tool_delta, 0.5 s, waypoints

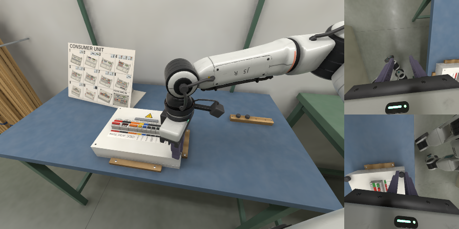R 17 386 253, 0 100 0, -39 0 -92, 18. L -424 311 86, 0 100 0, 9 0 100, 55. Base. Camera 474, 0 67 75, 100 0 0

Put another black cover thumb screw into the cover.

R500500503499499501482 L500500500 B500500500
